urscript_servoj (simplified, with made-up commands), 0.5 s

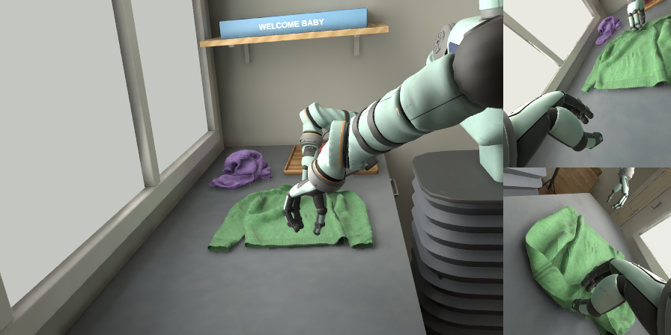R joints 24 34 -17 102 95 -97 -18, 437 -173 810, 0 0 -100, 22 98 0, 24, tips 13 21 105, 17 58 105, 3 58 105. L joints 75 92 -93 132 55 -37 62, 410 261 902, 0 0 -100, -87 49 0, 26, tips 13 -20 104, 18 -58 105, 4 -58 105. Torso joints 250. Base. Camera 329 1025 1290, 21 -92 -32, -98 -20 -9
right: servoj([0.4232, 0.5902, -0.2966, 1.7806, 1.6606, -1.6887, -0.3105])
right: rq_move(178)
right: set_thumb([0.013, 0.021, 0.105])
right: set_index([0.017, 0.058, 0.105])
right: set_middle([0.003, 0.058, 0.105])
left: servoj([1.3140, 1.6073, -1.6313, 2.2968, 0.9669, -0.6493, 1.0763])
left: rq_move(173)
left: set_thumb([0.013, -0.020, 0.104])
left: set_index([0.018, -0.058, 0.105])
left: set_middle([0.004, -0.058, 0.105])
set_torso([0.250])
set_base([0.000, 0.000, 0.0000])

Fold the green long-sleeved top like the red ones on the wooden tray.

right: servoj([0.4065, 0.5745, -0.3009, 1.7552, 1.6364, -1.6663, -0.3523])
right: rq_move(180)
right: set_thumb([0.013, 0.021, 0.104])
left: servoj([1.3147, 1.6077, -1.6312, 2.2971, 0.9677, -0.6497, 1.0759])
left: rq_move(174)
set_base([0.000, 0.000, 0.0004])
